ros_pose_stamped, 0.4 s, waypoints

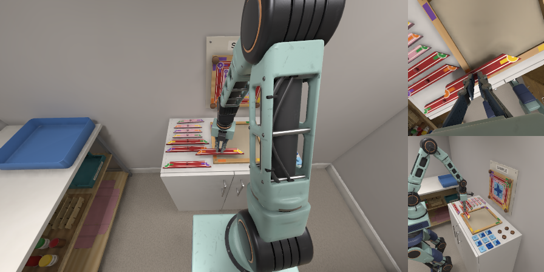R 425 43 882, 0 1 -100, -25 -97 -1, 11. Base. Camera -4 134 1509, 63 -1 -77, -2 -100 0
pose: {position: {x: 0.4255, y: 0.0426, z: 0.8819}, orientation: {x: -0.992, y: 0.128, z: -0.001, w: 0.005}}
gripper: {position: 0.0113}
base: {forward: 0.0000, left: 0.0000, turn_left: 0.000}

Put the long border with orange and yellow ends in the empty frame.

pose: {position: {x: 0.4234, y: -0.0573, z: 0.8669}, orientation: {x: -0.993, y: 0.122, z: -0.002, w: 0.001}}
gripper: {position: 0.0000}
base: {forward: 0.0003, left: 0.0001, turn_left: 0.001}
